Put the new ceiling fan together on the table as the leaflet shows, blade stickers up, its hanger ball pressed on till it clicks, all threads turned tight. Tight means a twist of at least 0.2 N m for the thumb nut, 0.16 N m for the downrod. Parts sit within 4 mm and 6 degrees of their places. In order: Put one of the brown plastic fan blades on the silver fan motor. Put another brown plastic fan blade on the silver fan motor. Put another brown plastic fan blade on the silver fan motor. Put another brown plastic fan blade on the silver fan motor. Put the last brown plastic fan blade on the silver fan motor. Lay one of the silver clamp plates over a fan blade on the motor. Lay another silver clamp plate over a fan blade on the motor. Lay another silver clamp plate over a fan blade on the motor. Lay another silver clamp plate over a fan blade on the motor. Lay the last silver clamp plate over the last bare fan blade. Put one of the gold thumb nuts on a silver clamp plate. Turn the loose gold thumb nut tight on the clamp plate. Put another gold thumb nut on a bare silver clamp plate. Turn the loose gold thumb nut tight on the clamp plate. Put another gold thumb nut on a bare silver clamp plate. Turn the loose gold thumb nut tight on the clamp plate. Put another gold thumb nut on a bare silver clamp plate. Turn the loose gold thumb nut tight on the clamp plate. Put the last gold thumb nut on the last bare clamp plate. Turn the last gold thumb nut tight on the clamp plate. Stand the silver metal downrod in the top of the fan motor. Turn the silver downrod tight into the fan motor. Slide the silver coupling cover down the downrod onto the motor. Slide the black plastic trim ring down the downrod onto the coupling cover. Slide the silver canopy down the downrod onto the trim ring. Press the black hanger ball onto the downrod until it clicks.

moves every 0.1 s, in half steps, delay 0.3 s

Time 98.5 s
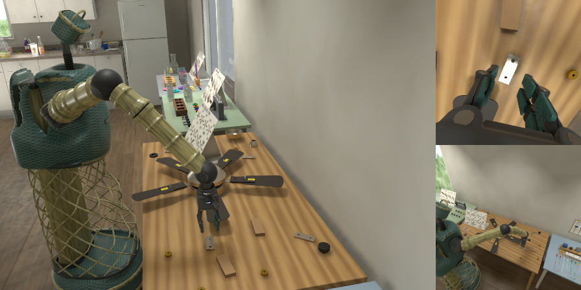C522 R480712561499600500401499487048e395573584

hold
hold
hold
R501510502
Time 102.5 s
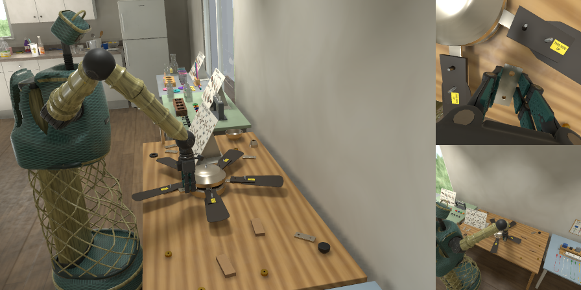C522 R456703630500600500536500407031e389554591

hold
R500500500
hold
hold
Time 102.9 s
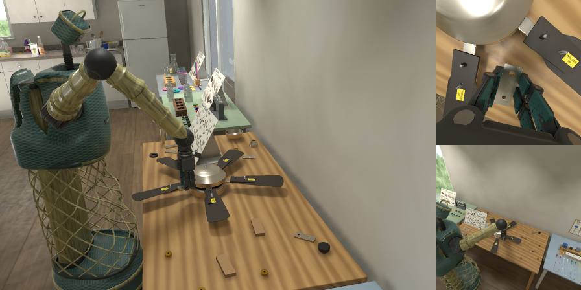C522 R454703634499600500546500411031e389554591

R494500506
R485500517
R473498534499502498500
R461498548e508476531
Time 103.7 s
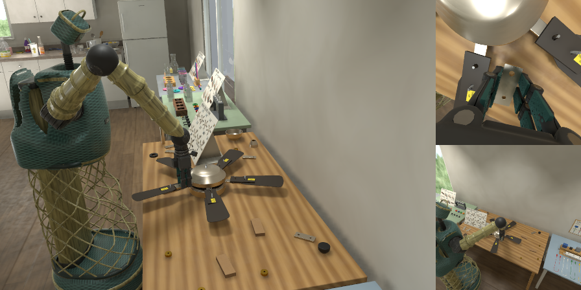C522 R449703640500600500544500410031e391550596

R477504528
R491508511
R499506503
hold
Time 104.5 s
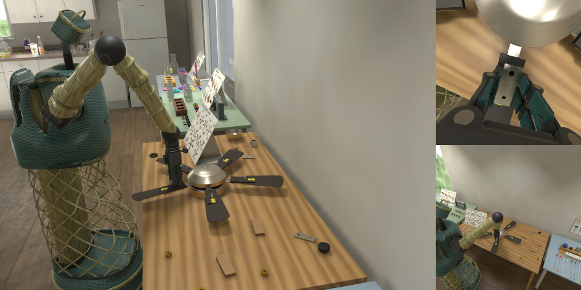C522 R438705653500600500543500410031e395544609

R500510500
R501510502
R500510500
R500510500
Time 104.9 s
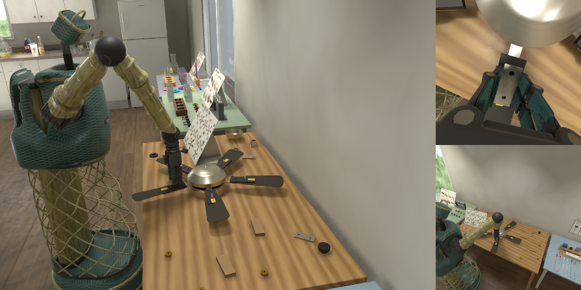C522 R438706653500600500543500410031e395545608

R500510500
R499510503
R500510500
R500510500
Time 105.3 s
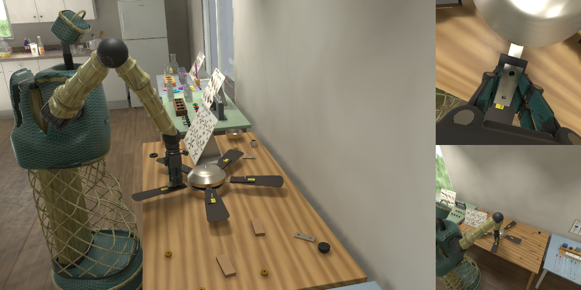C522 R438708653500600500542500409031e397547609

R500510500
R500510500
R500500500
hold
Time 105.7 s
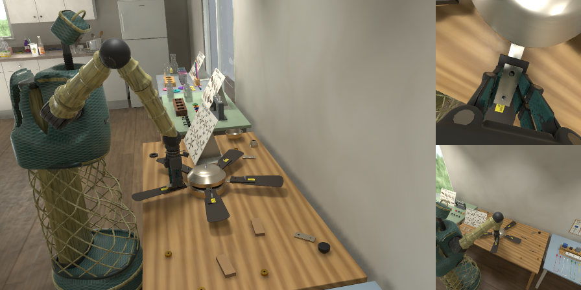C522 R438711653500600500542500409031e399548610

hold
hold
hold
hold
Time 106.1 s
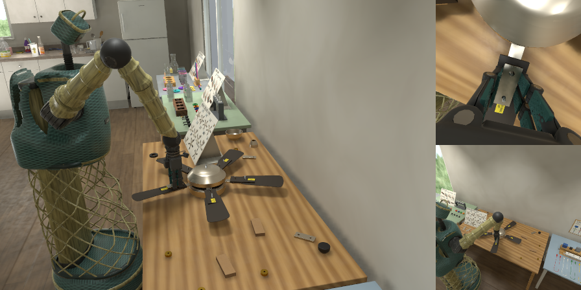C522 R438711653500600500542500409031e399548611

R500500500500500500513
hold
hold
hold
hold
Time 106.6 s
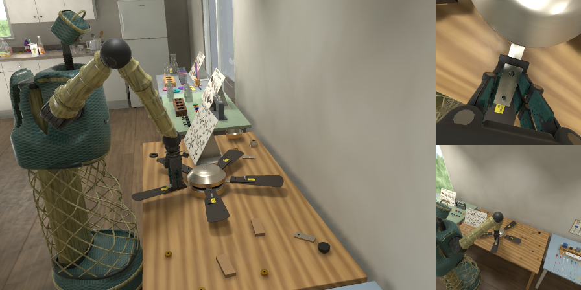C522 R438711653500600500543500409031e399548611

hold
R499490503
R499480503
R500462500
R500446500
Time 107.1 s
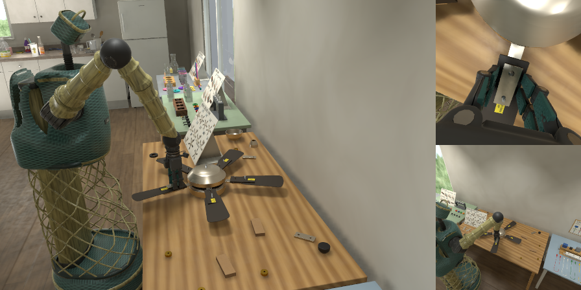C522 R438711653500600500542500409045e399548611

R500438500e456470472
R499442503e457476471
R500458500
R500474500
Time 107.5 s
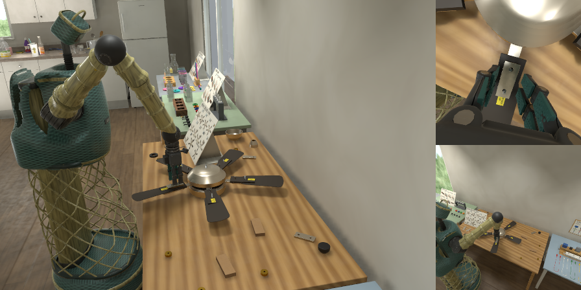C522 R438704653500600500543500409045e394543608

R501488502
hold
hold
hold
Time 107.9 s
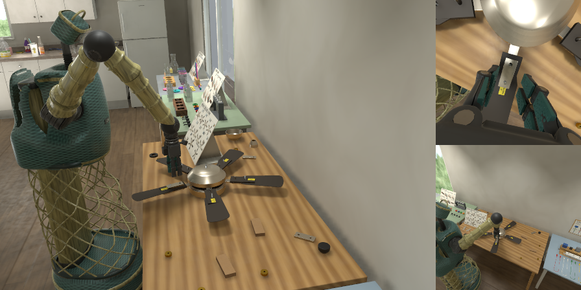C522 R438694653500600500542500409044e387539604

hold
B500500501
B499500508
B498500521
B497500535
R501498504 B496500548
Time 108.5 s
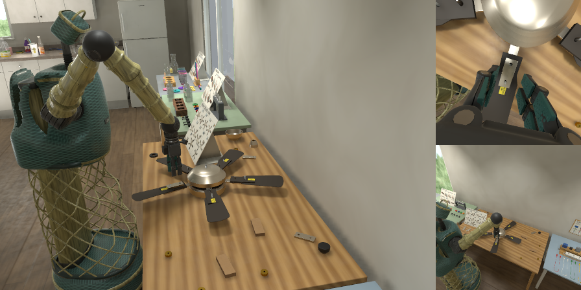C522 R438694653500600500543500410044e387539604

R501498504 B495500560
R501500504 B494500568
B494500572
B494500573
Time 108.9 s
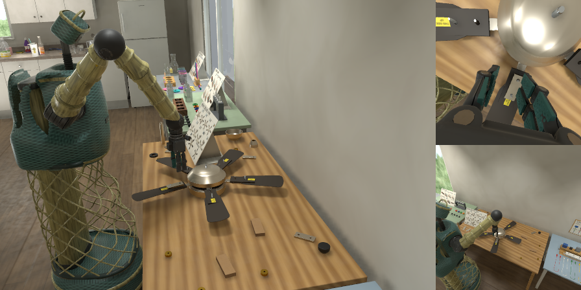C522 R443694668500600500551500414045e397539613

R499498503 B494500571
R498498501 B494500567
B495500556
B496500545
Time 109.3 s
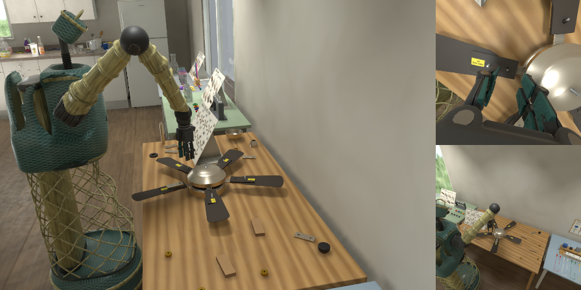C522 R449694700500600500568500427044e415539637

B497500532
R499500496 B499500517
R501500496
hold
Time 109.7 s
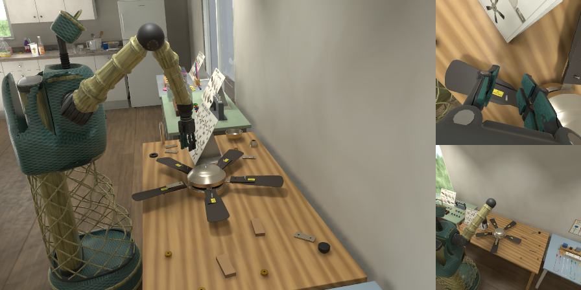C522 R449694727500600500580500439045e426539659

R499500498
hold
hold
hold
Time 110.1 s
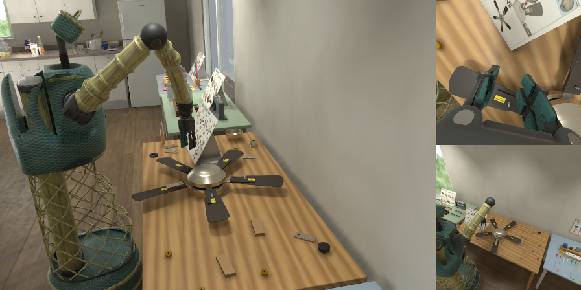C522 R449694731500600500581500442045e428539663

R499500503500498500500
R493504513500490500500
R485508526500478500504
R473516548500460500500
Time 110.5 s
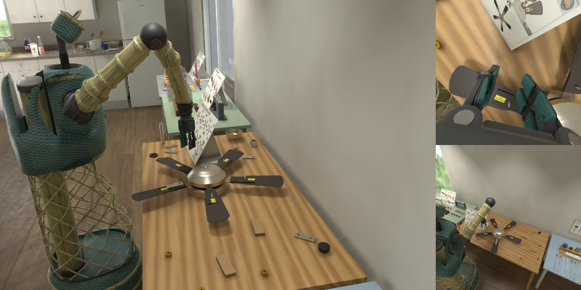C522 R448694731500600500581500442045e428539663

R460524571500440500500e526526555
R449532592500424500500e533536571
R446536601500416500500e533542584
R445536603500412500500e530544587
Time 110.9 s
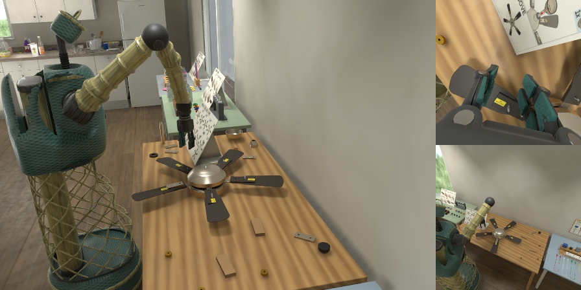C522 R445696737500600500590500456048e430541668

R441536605502412499500e526548588
R443534604502412499500e522550590
R443536604502410499500e518552591
R443536604502412499500e514554590
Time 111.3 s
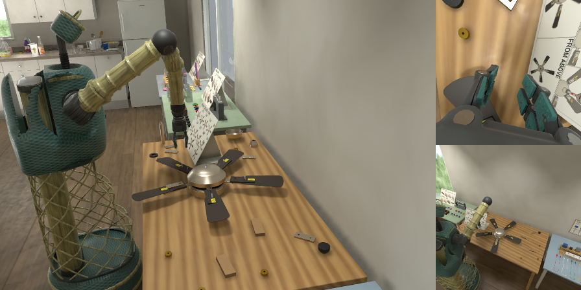C522 R434703757500600499599501516049e437549685

R446534601503416501500e509554587
R452528587503428501500e504548574
R461524569502440499500e502540558
R475516546502460499500
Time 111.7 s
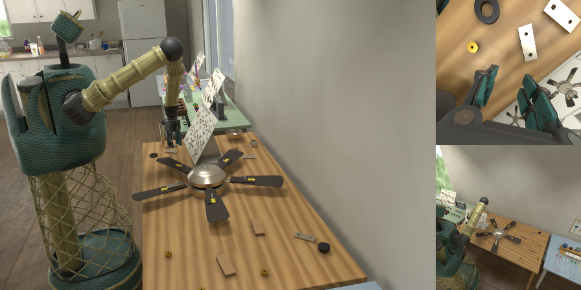C522 R422711780500600499568500573048e440561705

R486508528502476499500
R493502513502488499500
R497500505
R500500500
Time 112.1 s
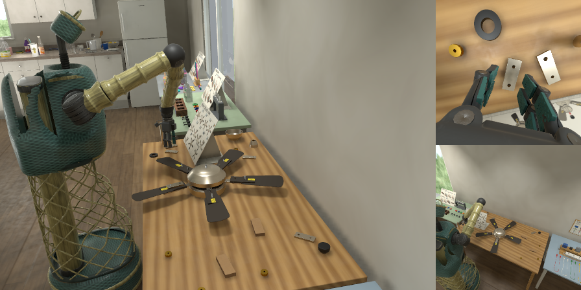C522 R413716795500600500529500596049e441569719

hold
hold
hold
hold
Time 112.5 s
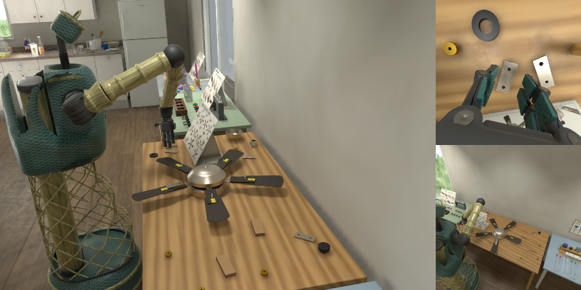C522 R412716797500600500524500597049e441570721

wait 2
R501500497
hold
R500500500
hold
R500502500
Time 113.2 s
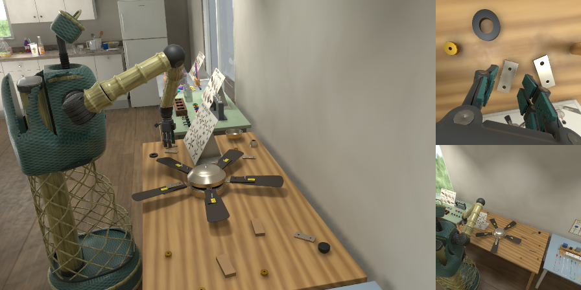C522 R413717796500600500524500597048e441570720

R508512498
R516522497498500501500
R520536496
R518546496500498500500e513536507
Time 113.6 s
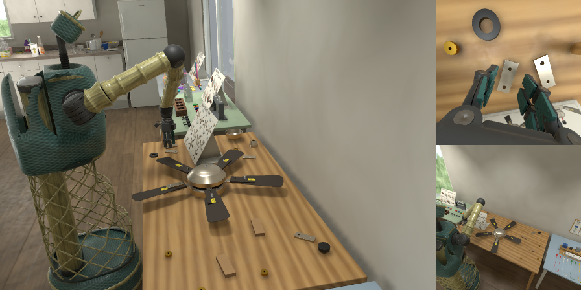C522 R413717796500600500524500597048e441570720

R508542498e511532507
R502534499
R500518500
hold
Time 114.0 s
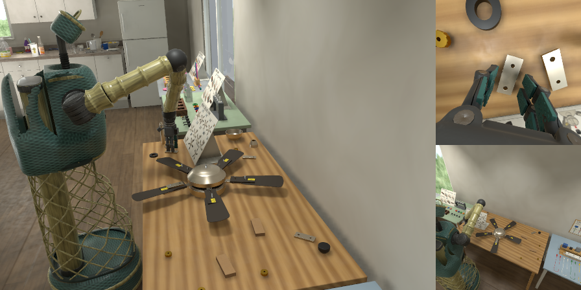C522 R417725795500600500523500597049e443575721

hold
R500498500500500500473
hold
hold
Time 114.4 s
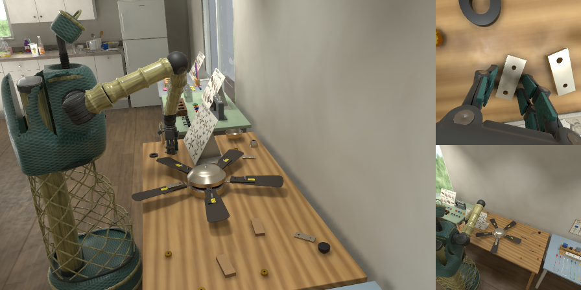C522 R417729795500600500523500597049e443579723

hold
hold
hold
R500486500
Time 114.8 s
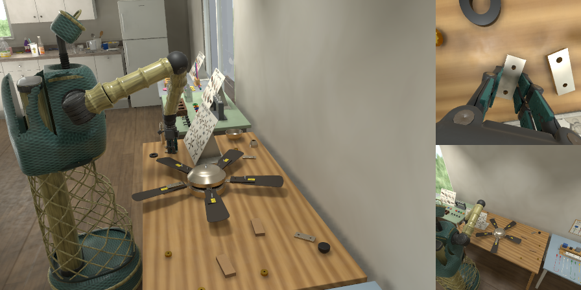C522 R417728795500600500523500597031e443579723

R501470496500502500500
R509452474500506500500
R517444448500512500500e502454434
R530450415500518500500e507454408
R539460391498524501500e506456391
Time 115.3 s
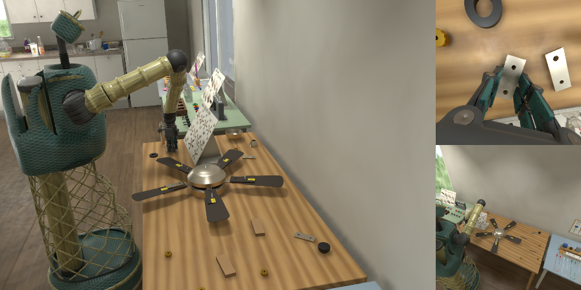C522 R417724794500600500525500597031e443576722

R542464382498528501500e503458382
R542464382498528501500e497460377
R544464379498528501500e490462375
R543466377498528501500e484466371
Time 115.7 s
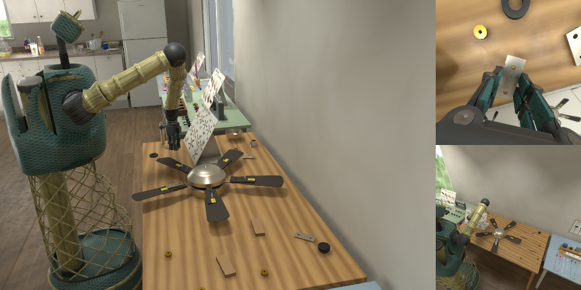C522 R424714775500600500539500592031e444566703

R543470377498528501500e478472371
R540476382498526501500e474480378
R535484399497524499500e476488397
R530490417497520499500
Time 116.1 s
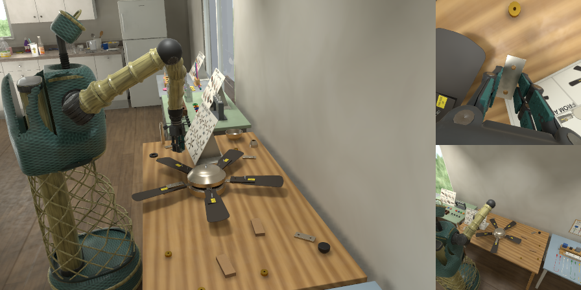C522 R433706749500600501557500582031e442558675

R522496443497514499500
R514498466498508501500
R506500486
hold
